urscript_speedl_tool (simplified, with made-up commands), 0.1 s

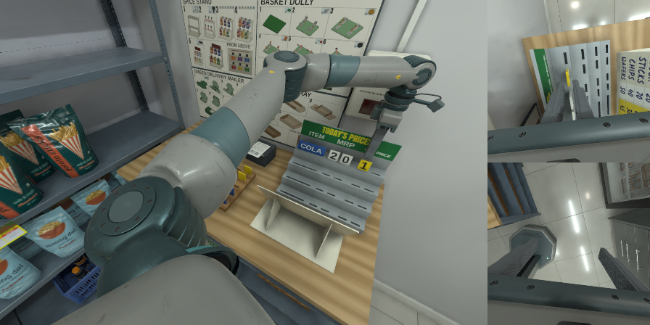R 549 289 -197, 0 100 0, 54 0 -84, 128. L 435 404 522, 0 100 0, -54 0 -84, 18. Base. Head 57 41. Camera 639, 0 65 76, 100 0 0

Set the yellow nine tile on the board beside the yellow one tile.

right: speedl(in_tool([0.000, 0.000, 0.000, 0.00, 0.00, 0.00]), a=5)
right: rq_move(0)
left: speedl(in_tool([-0.193, 0.061, -0.065, 0.00, 0.00, 0.00]), a=5)
left: rq_move(219)
set_base([0.000, 0.000, 0.00])
set_head([0.00, 0.00])
